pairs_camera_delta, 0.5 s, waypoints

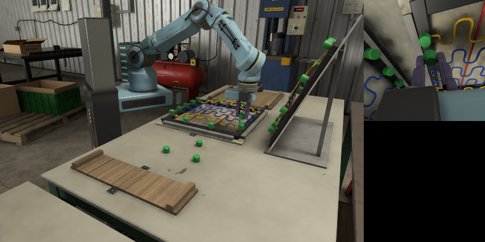R 231 -24 913, 0 94 35, -85 -19 50, 21. Base. Camera 375, 0 -93 -36

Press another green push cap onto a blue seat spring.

position x=+24 y=-2 z=+33 rotation rx=+0.4 ry=-0.3 rz=-0.2 grip=-21 | base forward=+0 left=+0 turn_left=+0.0
